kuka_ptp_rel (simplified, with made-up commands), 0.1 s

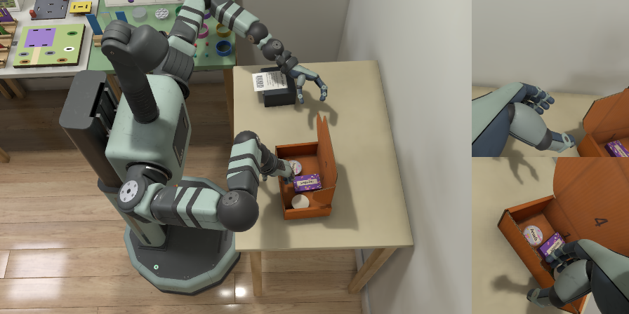R joints 119 16 72 124 66 8 -2, 398 -18 885, -19 -7 -98, 93 32 -20, 48, tips 13 9 105, 18 70 105, 4 70 106, -11 70 102. L joints 142 87 25 124 10 3 -20, 493 237 949, 24 -86 -45, -96 -28 2, 55, tips 13 -5 105, 18 -73 105, 3 -74 105, -10 -73 102. Torso joints 657. Base. Camera 422 -620 2155, -11 46 -88, 99 12 -5

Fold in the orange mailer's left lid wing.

R: PTP_REL {A1 -1.75, A2 -0.72, A3 -1.51, A4 -0.44, A5 -0.94, A6 2.33, A7 -0.21}
L: PTP_REL {A1 -7.76, A2 -5.41, A3 0.67, A4 -5.42, A5 -11.63, A6 -3.60, A7 4.17}
L: GRIP(55.5)
